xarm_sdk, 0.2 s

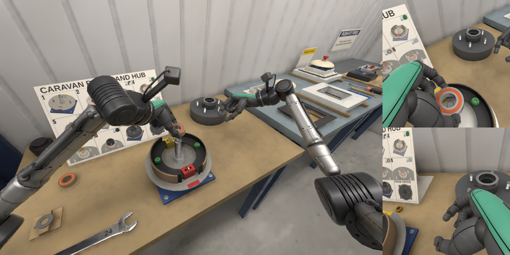R 616 -223 148, -21 68 -70, 96 29 -1, 16, tips 15 25 124, 15 69 125, 6 43 74, -10 40 66, -21 39 60. L 488 -23 206, 4 -50 -87, -100 -9 1, 28, tips 15 -17 124, 15 -76 125, 6 -45 63, -10 -42 56, -22 -42 51. Base. Head -8 32. Camera 151 -13 491, 76 -12 -64, -14 -99 2
right.set_servo_cartesian([615.6, -222.6, 147.5, -179.4, -45.6, 106.6])
right.set_gripper_position(146)
right.move_thumb(15.0, 24.7, 124.0)
right.move_index(15.3, 69.1, 125.3)
right.move_middle(6.4, 43.3, 73.8)
right.move_ring(-9.9, 40.2, 65.9)
right.move_little(-21.0, 39.3, 59.5)
left.set_servo_cartesian([488.4, -22.8, 206.1, 179.7, -30.1, -84.7])
left.set_gripper_position(249)
left.move_thumb(15.3, -17.1, 124.3)
left.move_index(15.4, -75.9, 125.4)
left.move_middle(6.1, -44.7, 63.0)
left.move_ring(-10.0, -42.5, 55.9)
left.move_little(-21.9, -42.0, 50.6)
base.move(0.0, 0.0, 0.0)
head.move(-8.3, 31.8)

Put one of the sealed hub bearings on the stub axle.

right.set_servo_cartesian([615.6, -222.5, 147.5, -179.3, -45.6, 106.5])
right.set_gripper_position(148)
right.move_thumb(14.8, 24.7, 124.0)
right.move_index(15.3, 68.8, 125.3)
right.move_middle(6.3, 43.4, 74.0)
right.move_ring(-10.0, 40.2, 66.0)
right.move_little(-20.7, 39.4, 59.6)
left.set_servo_cartesian([488.5, -23.9, 194.7, 179.6, -30.1, -84.6])
left.set_gripper_position(116)
left.move_thumb(17.4, -38.1, 120.3)
left.move_index(17.4, -56.2, 121.4)
left.move_middle(6.1, -44.8, 63.6)
left.move_ring(-10.5, -42.0, 56.5)
left.move_little(-21.5, -42.0, 50.5)
base.move(0.1, 0.0, 0.0)
